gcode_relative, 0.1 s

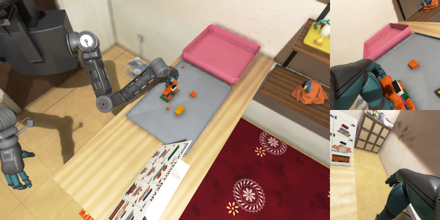R 637 10 1011, 0 0 -100, 100 0 0, 96, tips 15 -12 123, 21 106 124, 4 106 125, -13 107 122. L 205 669 898, -1 0 -100, 66 -75 -1, 58, tips 15 -11 124, 23 -83 125, 6 -83 125, -10 -43 55. Base. Camera 950 423 1781, -53 16 -83, 21 98 5

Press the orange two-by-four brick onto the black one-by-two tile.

T2 G91 G1 X1.3 Y-0.1 Z0.1 A-0.1 B0.0 C-0.2 S43.0
